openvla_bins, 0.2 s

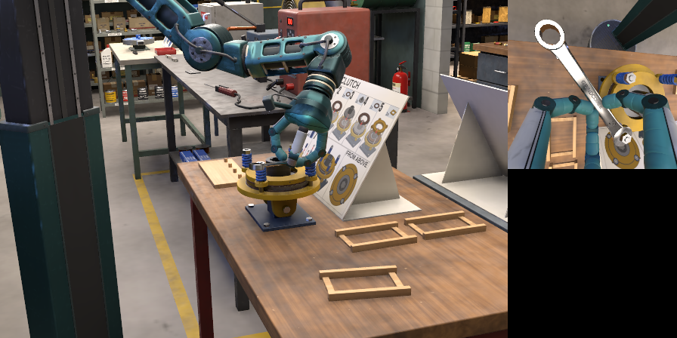R 74 -5 1291, -30 89 35, 19 -31 93, 9, tips 0 -8 135, 21 12 137, -6 3 136. Base. Camera 529, -4 -96 -29

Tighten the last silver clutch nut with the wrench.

127 129 126 128 128 128 0 128 128 128 128 128 128 128 128 128 128 128 128
